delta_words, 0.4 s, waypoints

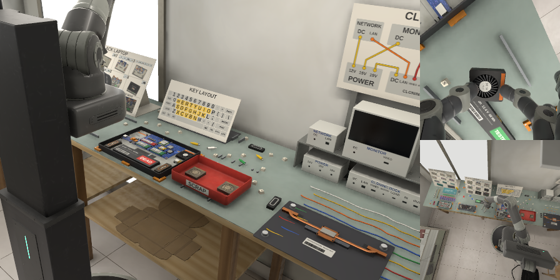R -448 669 1588, 0 100 0, -96 0 -28, 32, tips 0 -30 176, 30 103 173, 0 25 178, -30 98 175. Base. Camera 768, 2 45 89, 100 -6 0

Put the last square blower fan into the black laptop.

R right 36 near 12 cw 29 close 14t500537484i500496501m500450471r500498501 B500500500
